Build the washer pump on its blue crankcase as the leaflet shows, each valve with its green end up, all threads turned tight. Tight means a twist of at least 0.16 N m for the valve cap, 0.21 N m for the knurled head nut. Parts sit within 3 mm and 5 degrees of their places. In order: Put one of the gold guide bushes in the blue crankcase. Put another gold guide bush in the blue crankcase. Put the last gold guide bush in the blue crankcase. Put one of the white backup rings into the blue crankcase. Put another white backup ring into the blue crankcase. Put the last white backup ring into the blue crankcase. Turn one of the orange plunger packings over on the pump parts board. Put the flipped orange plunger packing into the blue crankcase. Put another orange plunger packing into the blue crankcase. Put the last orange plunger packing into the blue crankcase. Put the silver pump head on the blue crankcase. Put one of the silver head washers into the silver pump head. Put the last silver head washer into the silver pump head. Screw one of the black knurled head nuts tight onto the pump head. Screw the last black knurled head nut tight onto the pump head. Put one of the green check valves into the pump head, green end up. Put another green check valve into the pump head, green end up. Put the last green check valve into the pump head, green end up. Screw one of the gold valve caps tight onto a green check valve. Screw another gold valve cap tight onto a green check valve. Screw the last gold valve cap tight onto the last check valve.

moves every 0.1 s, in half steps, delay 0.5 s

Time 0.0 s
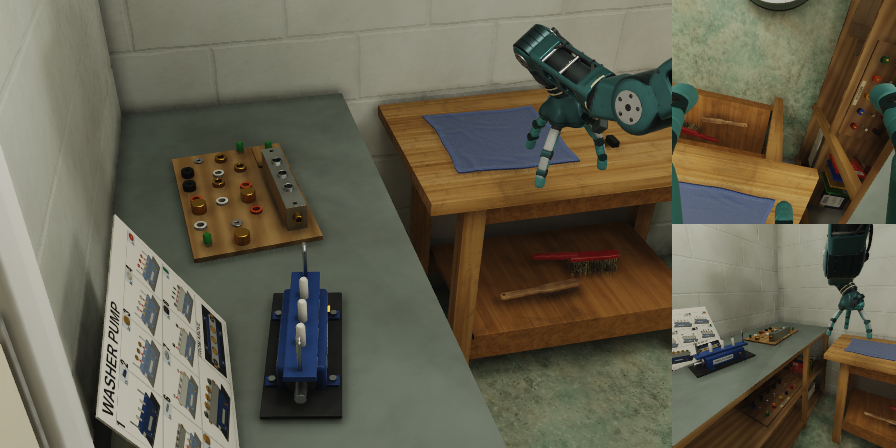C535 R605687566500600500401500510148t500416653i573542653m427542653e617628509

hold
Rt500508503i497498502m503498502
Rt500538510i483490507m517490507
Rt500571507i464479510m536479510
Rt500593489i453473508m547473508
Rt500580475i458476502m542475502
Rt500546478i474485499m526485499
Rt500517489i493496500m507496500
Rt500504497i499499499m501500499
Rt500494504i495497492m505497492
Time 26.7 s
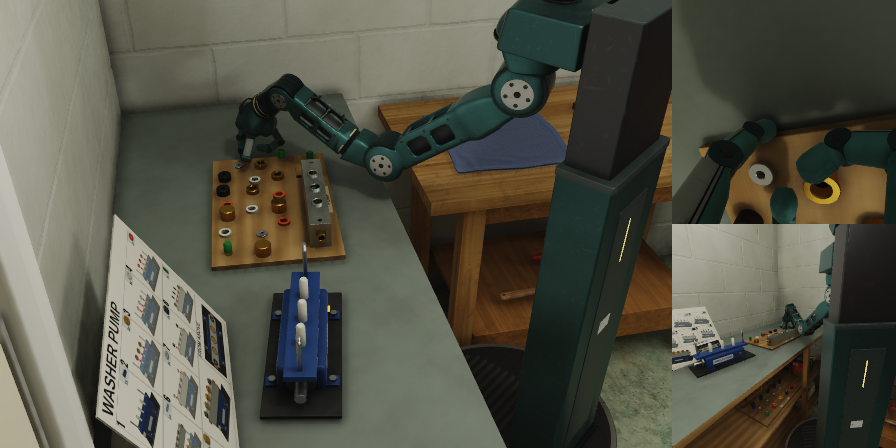C535 R446730646478597512575525439020t500485659i517510613m483510612e526707605

R515524468t500525483
R511522476495496494500
R508520481t500519486
Rt500515488
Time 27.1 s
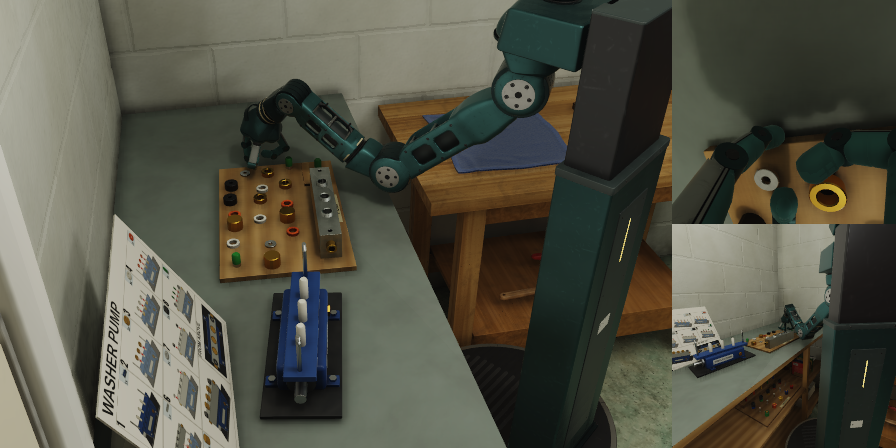C535 R449730639478597511577524441013t500495655i517510613m483510612e529711601

Rt500513491
Rt500511492
R511510489t500510493
R514506492t500509494
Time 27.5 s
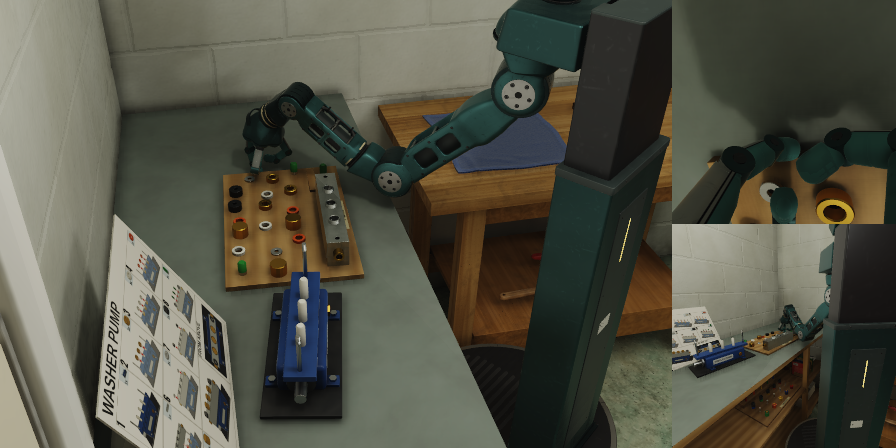C535 R450731636479597510579523443015t500508647i517510613m483510612e530713600

R512498493t500508495
R508488494t500507496
R502472493t500506496
R502460493t500506497
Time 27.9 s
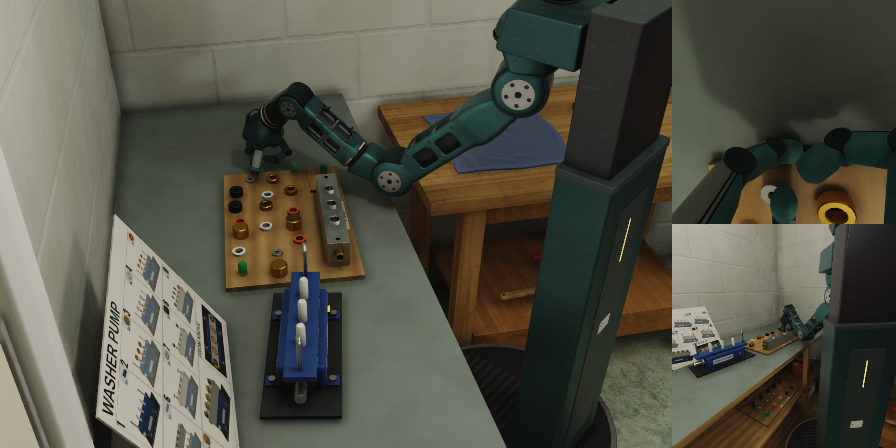C535 R451731636479597509579522443015t500508647i517510613m483510612e530712601

R501466494
R500476500t500491506
R500490500t500489507
Rt500489506
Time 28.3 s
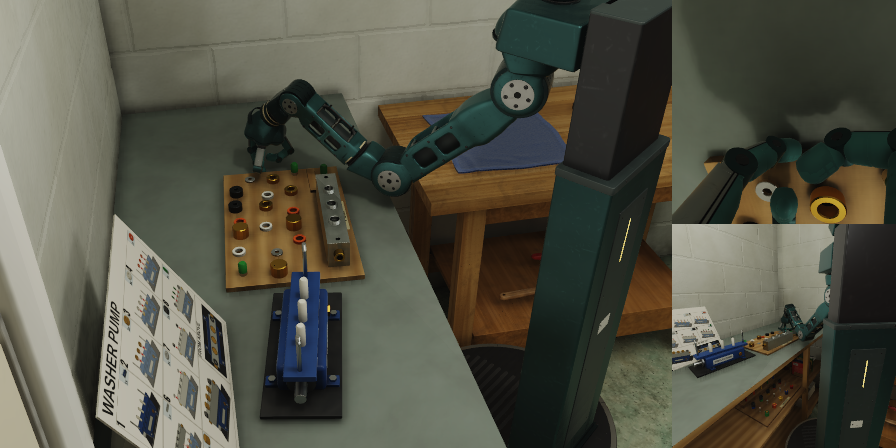C535 R452728636480598508579521442017t500511646i517510613m483510612e529712601

R501500502t500494503
R500500500
Rt500498501m500500501
Rt500487504i503502511m497502511
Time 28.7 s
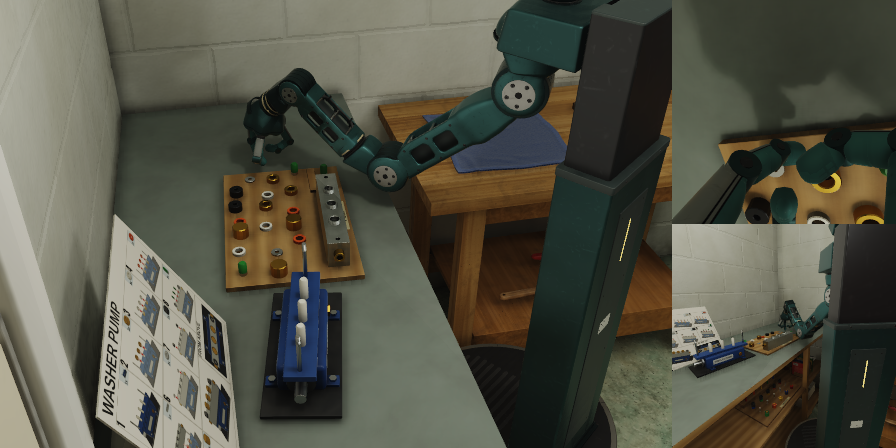C535 R452723635480598508579521443014t500506650i517510613m483510612e527709602

Rt500460509i518510532m482510532
Rt500439505i541524538m459524538
Rt500435497i550529527m451528527
Ri536521510m465520510
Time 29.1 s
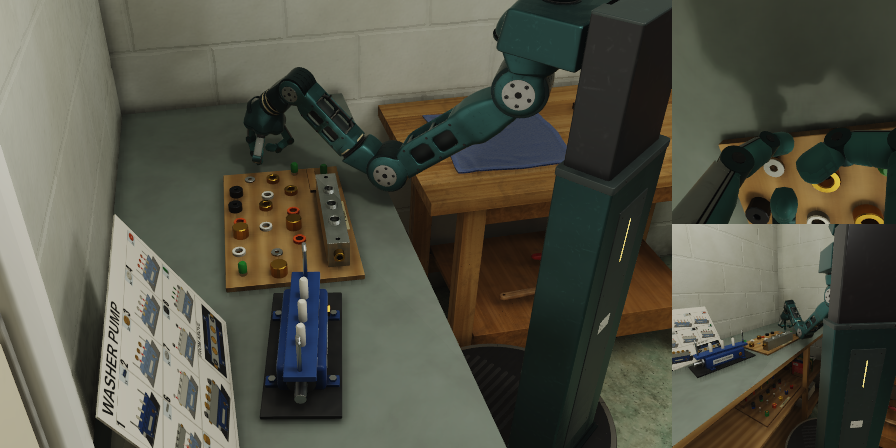C535 R452723635480598508579521442010t500500653i517510613m483510613e527709602

Rt500475492i520512499m480511499
Rt500489496
hold
R500498500
